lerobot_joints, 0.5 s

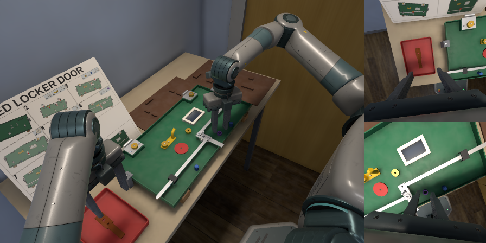R joints 107 27 -95 117 -76 86 -62, 496 -72 40, 0 0 -100, -50 -86 0, 34. L joints 122 63 -104 108 108 -100 49, 525 399 128, 0 0 -100, 9 -100 0, 80. Torso joints 548. Camera 166 491 686, 50 -53 -69, -76 -65 -5
{"right_j1.pos": 106.5, "right_j2.pos": 27.4, "right_j3.pos": -95.4, "right_j4.pos": 116.8, "right_j5.pos": -75.9, "right_j6.pos": 85.6, "right_j7.pos": -61.8, "right_grip.pos": 27, "left_j1.pos": 122.5, "left_j2.pos": 62.9, "left_j3.pos": -104.4, "left_j4.pos": 107.5, "left_j5.pos": 108.2, "left_j6.pos": -99.5, "left_j7.pos": 49.4, "left_grip.pos": 62, "t1.pos": 547.9}

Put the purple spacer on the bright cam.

{"right_j1.pos": 105.6, "right_j2.pos": 27.4, "right_j3.pos": -95.3, "right_j4.pos": 117.0, "right_j5.pos": -76.7, "right_j6.pos": 85.7, "right_j7.pos": -66.3, "right_grip.pos": 27, "left_j1.pos": 122.4, "left_j2.pos": 62.9, "left_j3.pos": -104.4, "left_j4.pos": 107.5, "left_j5.pos": 108.2, "left_j6.pos": -99.5, "left_j7.pos": 49.3, "left_grip.pos": 62, "t1.pos": 547.9}
